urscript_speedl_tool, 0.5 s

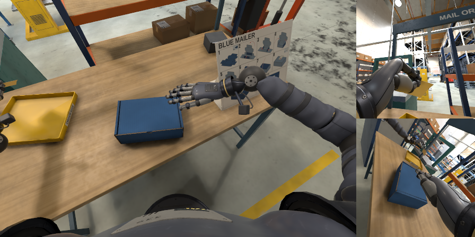R 57 473 345, -29 96 4, -95 -29 11, 28, tips 56 104 73, 26 141 100, 4 153 102, -18 145 97, -40 123 85. L -635 396 398, -13 27 95, 52 84 -17, 0, tips 15 -40 124, 23 -49 125, 6 -51 125, -10 -43 56, -22 -42 51. Base. Head -5 57. Camera 1428, 0 84 54, 100 0 0

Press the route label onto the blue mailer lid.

speedl(in_tool([-0.016, -0.006, 0.022, 0.00, 0.00, 0.00]), a=5) # right
rq_move(176) # right
set_thumb([0.003, -0.003, 0.003]) # right
set_index([0.000, 0.006, -0.006]) # right
set_middle([0.000, 0.000, 0.000]) # right
set_ring([0.000, 0.000, 0.000]) # right
set_little([0.000, 0.000, 0.000]) # right
speedl(in_tool([0.193, 0.127, -0.045, -0.28, 0.36, -0.07]), a=5) # left
rq_move(254) # left
set_thumb([0.000, 0.000, 0.000]) # left
set_index([0.000, 0.000, 0.000]) # left
set_middle([0.000, 0.000, 0.000]) # left
set_ring([0.000, 0.000, 0.000]) # left
set_little([0.000, 0.000, 0.000]) # left
set_base([0.000, 0.000, 0.000])
set_head([0.00, 0.00])
